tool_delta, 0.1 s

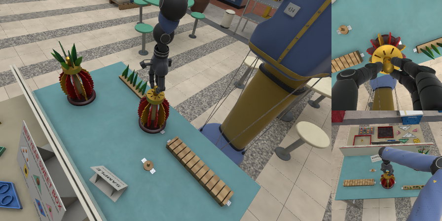R 26 525 591, 0 100 3, -32 -3 95, 15, tips 0 -19 176, 15 19 178, -15 18 177. Base. Camera 813, 10 76 65, 99 -13 0

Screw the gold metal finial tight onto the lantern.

R501501499500498553485t500516493i500488496m500490496 B500500500
